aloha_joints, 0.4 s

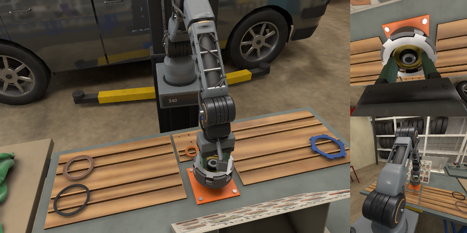R joints -4 39 93 0 48 -1, 556 39 111, 0 0 -100, 10 -100 0, 56. Torso joints 541. Base. Camera 1009 -102 673, -77 5 -64, 11 99 -5
[-0.078, 0.676, 1.631, 0.004, 0.835, -0.021, 0.60, 0.541, 0.000, 0.000, 0.000]

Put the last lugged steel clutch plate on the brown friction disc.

[-0.078, 0.692, 1.634, 0.004, 0.815, -0.021, 0.63, 0.541, 0.000, 0.000, 0.000]
